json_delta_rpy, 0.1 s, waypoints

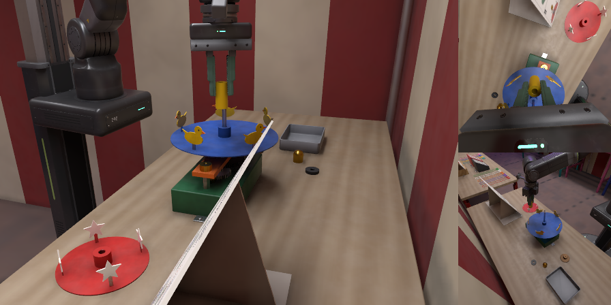R 631 -264 264, 3 -5 -100, -85 -52 0, 23. Base. Camera 959 -911 426, -40 83 -38, 90 43 -1

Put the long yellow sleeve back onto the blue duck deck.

{"arm": {"position": {"x": -17.3, "y": 39.8, "z": 30.4}, "rotation": {"roll": 1.1, "pitch": 0.7, "yaw": -0.1}, "grip": 0.00}, "base": {"forward": -0.1, "left": 0.5, "turn_left": 0.0}}
